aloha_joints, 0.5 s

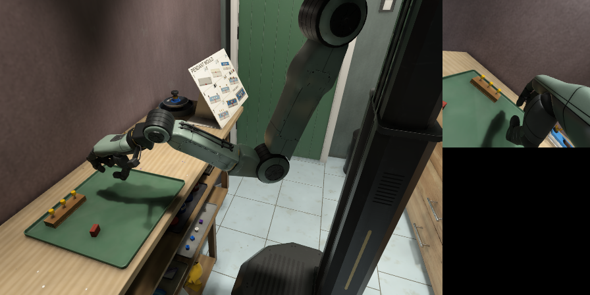R joints -31 11 113 -23 -73 20, 621 247 90, 31 -1 -95, 95 11 30, 13, tips 22 34 129, 23 79 130, 8 53 89, -13 48 80. Torso joints 612. Base. Camera 65 713 585, 32 -78 -54, -93 -37 -2
[-0.545, 0.184, 1.974, -0.396, -1.281, 0.354, 0.11, 0.022, 0.034, 0.129, 0.023, 0.079, 0.130, 0.008, 0.053, 0.089, -0.013, 0.048, 0.080, 0.612, 0.000, 0.000, 0.000]

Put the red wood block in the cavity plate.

[-0.819, 0.466, 1.599, -0.603, -1.608, 0.264, 0.12, 0.022, 0.034, 0.129, 0.023, 0.079, 0.130, 0.008, 0.053, 0.089, -0.013, 0.048, 0.080, 0.612, 0.000, 0.000, 0.001]
